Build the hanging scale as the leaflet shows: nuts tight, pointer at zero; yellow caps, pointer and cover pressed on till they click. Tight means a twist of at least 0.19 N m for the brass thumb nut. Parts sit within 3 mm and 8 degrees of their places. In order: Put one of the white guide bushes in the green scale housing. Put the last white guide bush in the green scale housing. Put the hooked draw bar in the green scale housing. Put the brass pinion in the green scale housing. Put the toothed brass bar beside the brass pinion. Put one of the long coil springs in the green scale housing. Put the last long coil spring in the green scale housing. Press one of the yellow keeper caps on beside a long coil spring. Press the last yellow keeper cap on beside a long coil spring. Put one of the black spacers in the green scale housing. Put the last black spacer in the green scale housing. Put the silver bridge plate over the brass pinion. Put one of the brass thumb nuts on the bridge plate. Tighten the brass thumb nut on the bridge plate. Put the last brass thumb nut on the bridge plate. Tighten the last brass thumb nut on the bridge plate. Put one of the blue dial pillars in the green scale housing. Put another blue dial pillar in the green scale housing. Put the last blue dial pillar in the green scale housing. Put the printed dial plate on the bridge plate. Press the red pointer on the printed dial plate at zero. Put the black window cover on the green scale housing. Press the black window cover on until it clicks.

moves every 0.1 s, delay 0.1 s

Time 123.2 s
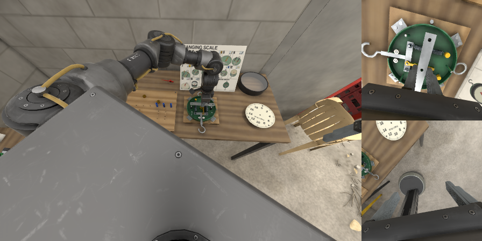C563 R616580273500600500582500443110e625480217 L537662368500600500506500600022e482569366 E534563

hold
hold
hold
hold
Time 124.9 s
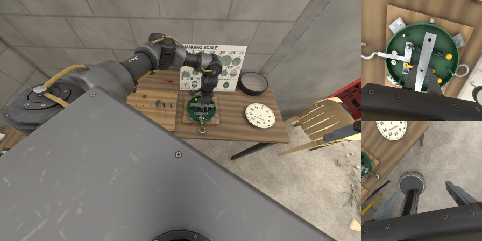C563 R616580273500600500582500443110e626480217 L537665368500600500506500600022e482571365 E534563

L500506500
L500504500
L500503500
L500504500
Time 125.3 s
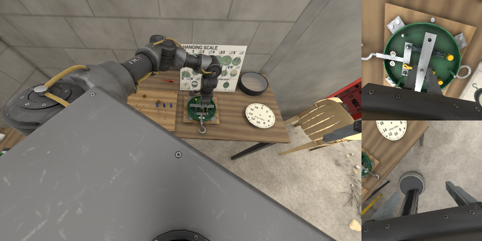C563 R616580273500600500582500443110e626480217 L537667368500600500506500600022e483572364 E534563

L500507500
L500510500
L500508500
hold
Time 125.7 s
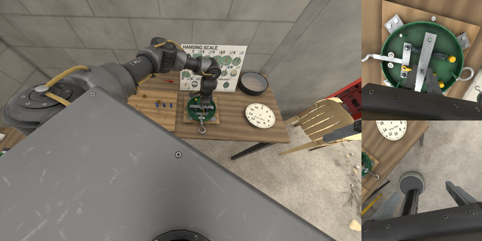C563 R616580273500600500582500443110e626480217 L538671368500600500506500600022e483574364 E534563

hold
L500500500500500500510
L500500500500500500504
hold
hold
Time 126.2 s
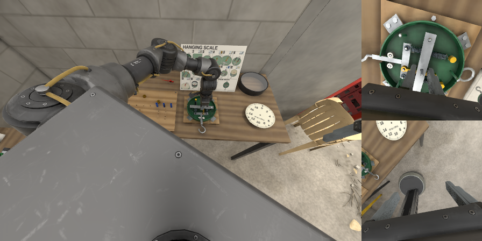C563 R616580273500600500582500443110e626480217 L538671368500600500506500600032e484574363 E534563

hold
hold
hold
L500496500
L500491500
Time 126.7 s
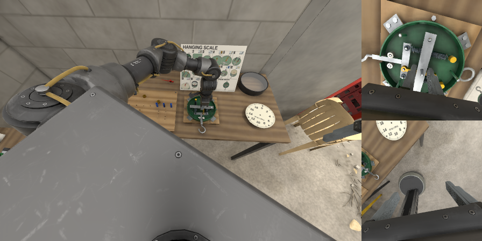C563 R616580273500600500582500443110e626480217 L538671368500600500506500600026e484575363 E534563

L500485500
L496481501500500501509
L480480505
L462484510500501500500
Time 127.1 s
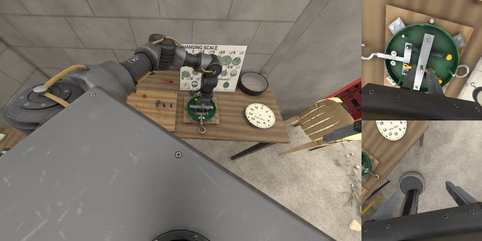C563 R616580273500600500582500443110e626480217 L536665368500600500506500600026e482572365 E534563

L448491514500502500500
L443497515500503500500
L443500515499503500500e448492509
L444500515499503500500
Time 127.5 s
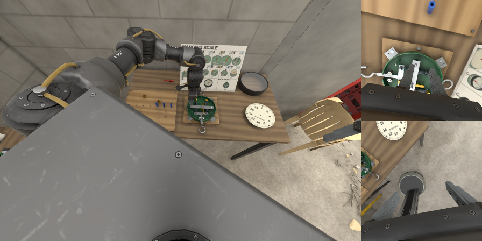C563 R616580273500600500582500443110e626480217 L516661373500600500509500600035e464568370 E534563

L445499515500503500500
L443500515500503500500
L443500515500503500500
L442500515
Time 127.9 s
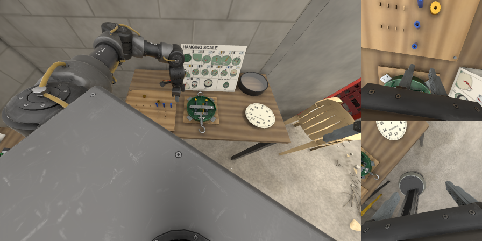C563 R616580273500600500582500443110e626480217 L493661380500600500513500599035e442565372 E534563

L442500515500503500500
L444500515500503500500
L444500515500503501500e460491489
L445500515500502500500e463490488
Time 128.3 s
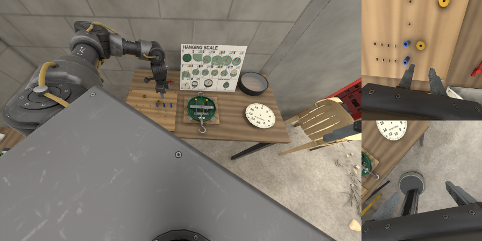C563 R616580273500600500582500443110e626480217 L471661386500600500517500599035e423563368 E534563

L444500515500502500500e465491487
L443501515500503500500e467492486
L445506515500503500500
L448512514500502500500
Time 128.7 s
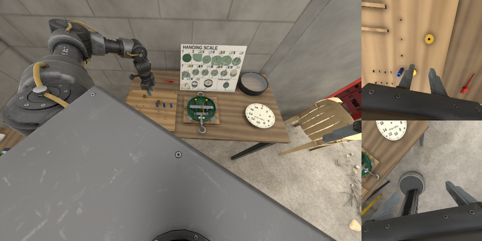C563 R616580273500600500582500443110e626480217 L448662392500600500521500598035e408559363 E534563

L463523509
L479529505500501500500
L492525502
L498514501
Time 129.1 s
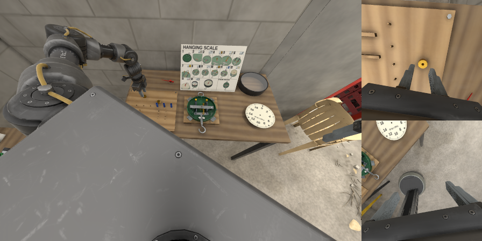C563 R616580273500600500582500443110e626480217 L435671396500600499523501597035e404562360 E534563

L501505500
hold
hold
hold
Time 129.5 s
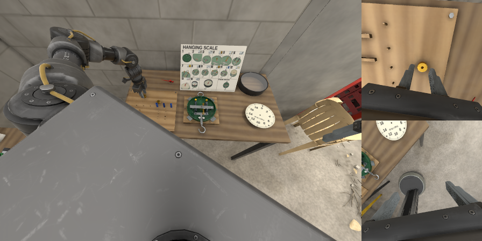C563 R616580273500600500582500443110e626480217 L434674396500600500523500597035e404564360 E534563

hold
L501509501
L500516501500500500465
L500514500
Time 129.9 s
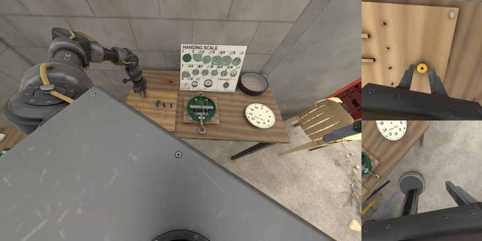C563 R616580273500600500582500443110e626480217 L435676396500600499523500597035e405564360 E534563

hold
hold
hold
hold
L500495500
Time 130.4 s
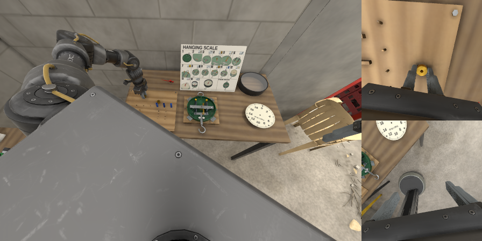C563 R616580273500600500582500443110e626480217 L434678396500600500523500597024e406567361 E534563

L501488500
L501476500
L505467499
L518463495
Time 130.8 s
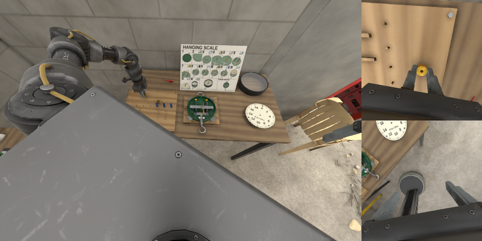C563 R616580273500600500582500443110e626480217 L435672396500600500523500597024e404564360 E534563

L534467491e507485507
L548480489
L555492488
L559499487
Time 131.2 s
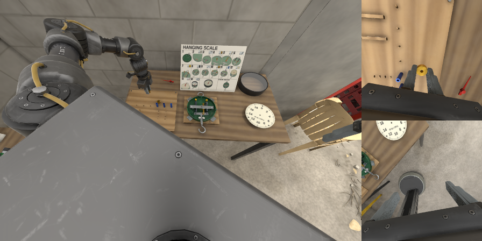C563 R616580273500600500582500443110e626480217 L449661393500600500523500597024e406558362 E534563

L558500486
L557500485
L557500485
L558500486e547505512
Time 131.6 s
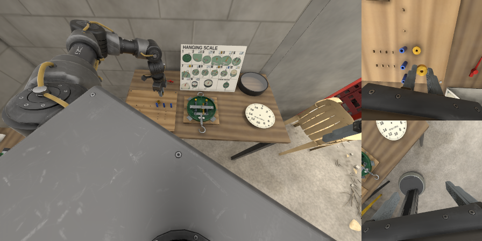C563 R616580273500600500582500443110e626480217 L472661387500600500523500597024e420562368 E534563

L558500486
L558499487
L557500486
L557500486
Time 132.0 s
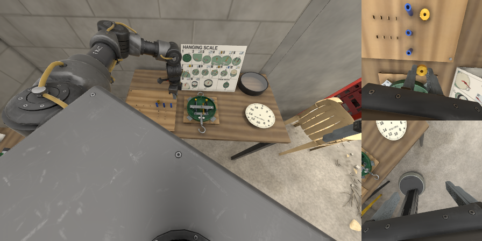C563 R616580273500600500582500443110e626480217 L496661381500600499523501597024e440564372 E534563

L557500486501501500500
L557499486
L557499486e556500493
L558499486
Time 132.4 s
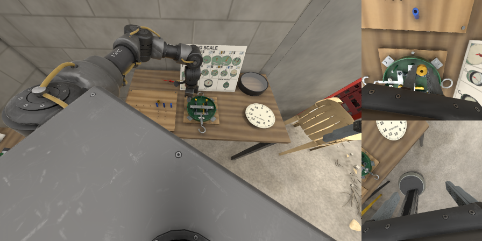C563 R616580273500600500582500443110e626480217 L519661376500600500524500597024e461567371 E534563

L558499486
L557500486
L555501486
L547506488
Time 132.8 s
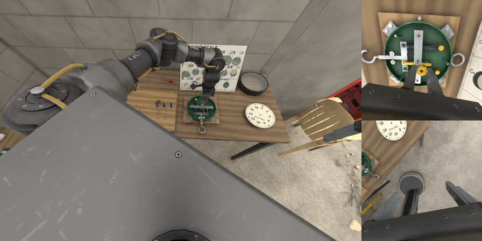C563 R616579273500600500582500443110e626480217 L542660370500600500524500597024e484567365 E534563

L535511491
L519512496
L506508499
L499504501
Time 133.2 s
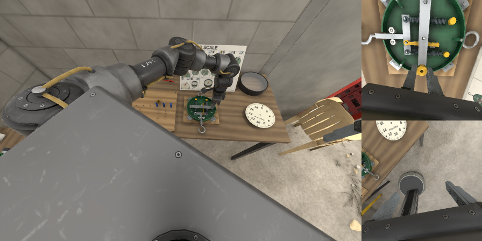C563 R616580273500600500582500443110e625480217 L554664367500600500523500597024e500570356 E534563

hold
hold
L500500499
hold
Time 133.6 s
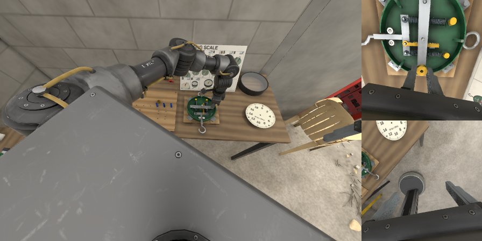C563 R616579273500600500582500443110e626480217 L554665367500600500524500597024e501571356 E534563

L500501500
L499502501
L499503500
L500504500
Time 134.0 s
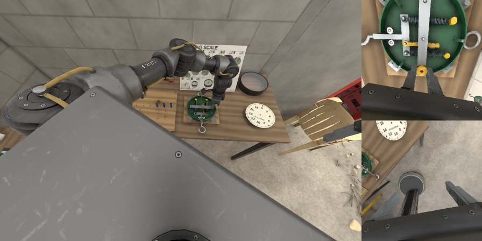C563 R616579273500600500582500443110e626480217 L554666367500600500524500597024e501571356 E534563

L500504500
L500504500
L500504500
L500504500
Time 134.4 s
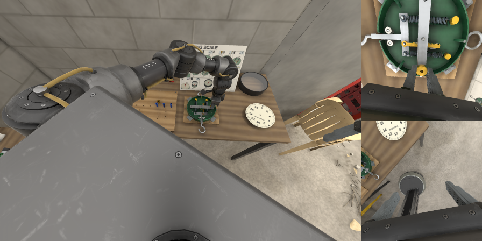C563 R616579273500600500582500443110e626480217 L554667367500600500524500597024e501572355 E534563

L499504499
hold
hold
L500501500500507500500
L500501500500518500500
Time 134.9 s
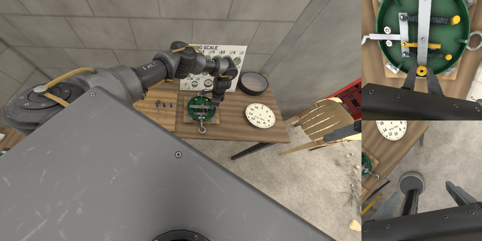C563 R616579273500600500582500443110e626480217 L554668367500600500524500597024e501573355 E534563

L500500500500535500500
L500500500500549500500
L500500500500557500500e506485501
L500500500500558500500
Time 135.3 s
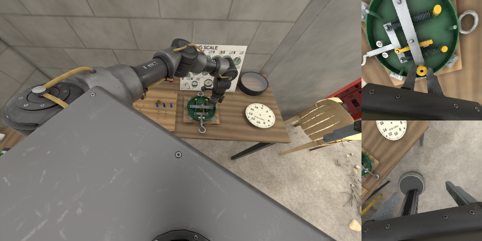C563 R616579273500600500582500443110e626480217 L554668367500600500562500578024e502570355 E534563

L501500501500559500500
L501500501500558500500
L501500501501559500500
L501500501501555500510
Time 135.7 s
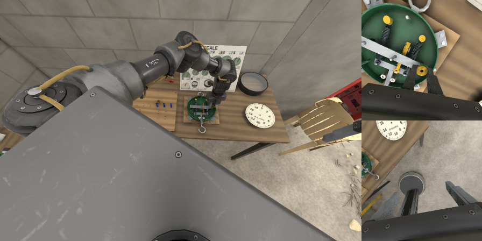C563 R616580273500600500582500443110e626480217 L554669367500600499600500508024e505565355 E534563

L501500501500535500505
L501500501500515500500
hold
L499500499
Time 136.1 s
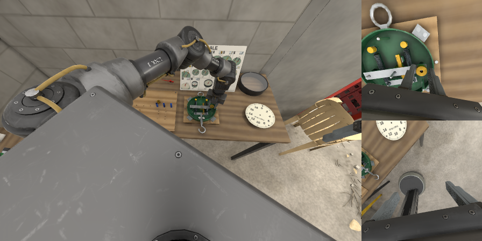C563 R616580273500600500582500443110e626480217 L554669367500600500590500457029e506562355 E534563

L494500493e494501505
L490500488e489501508
L495501489
L505500495
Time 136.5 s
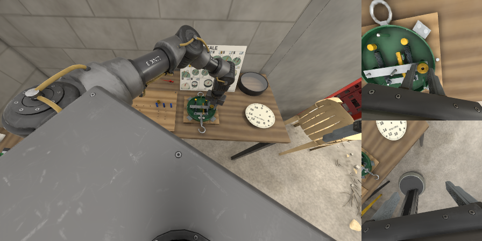C563 R616580273500600500582500443110e626480217 L552669365500600500590500457029e504562356 E534563

L513500510
L515500524
L509499523
L498500510e495505503
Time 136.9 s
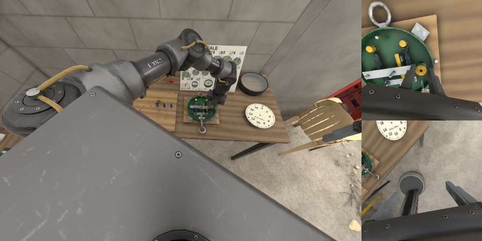C563 R616580273500600500582500443110e626480217 L556669368500600500590500457029e508564353 E534563

L488501492
L485501477
L492499478
L502499488
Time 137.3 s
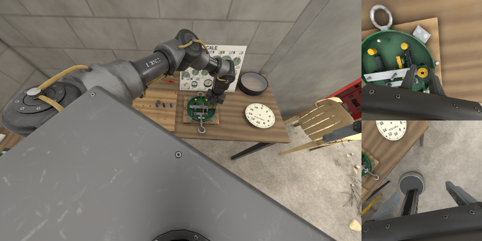C563 R616580273500600500582500443110e626480217 L553669366500600500590500457029e503564356 E534563

L513500509
L515501523
L509500523
L498500511
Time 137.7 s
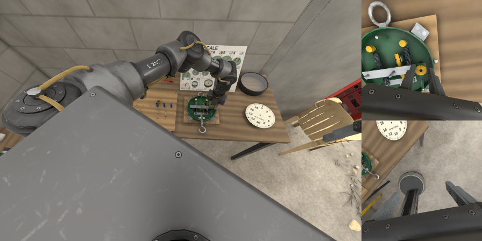C563 R616580273500600500582500443110e626480218 L556669368500600500590500457029e507565354 E534563

L488500491
L485499476
L492499477
L503499489
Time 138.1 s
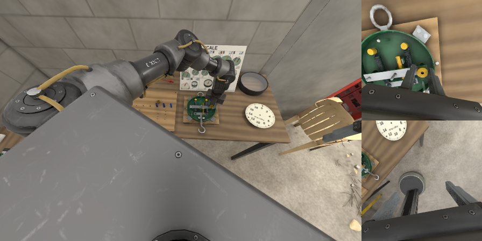C563 R616580273500600500582500443110e626480217 L553669366500600500590500457029e503564356 E534563

L513500509
L516500524
L509500523
L498500511
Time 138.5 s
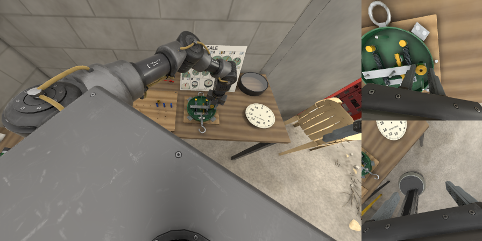C563 R616580273500600500582500443110e626480217 L556669368500600500590500457029e507566354 E534563

L488500491
L485500476
L492500476
L503499489
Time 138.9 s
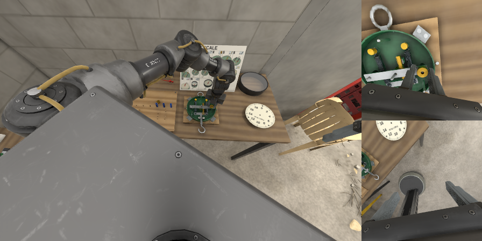C563 R616580273500600500582500443110e626480217 L553669366500600500590500457029e502565356 E534563

L513500509
L515501524
L509500523
L498500511
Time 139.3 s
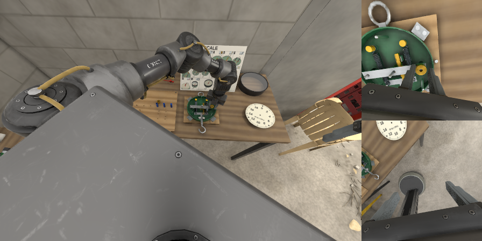C563 R616580273500600500582500443110e626480218 L556669368500600500590500457029e507566354 E534563

L488500492
L485500477
L492499476
L501499485
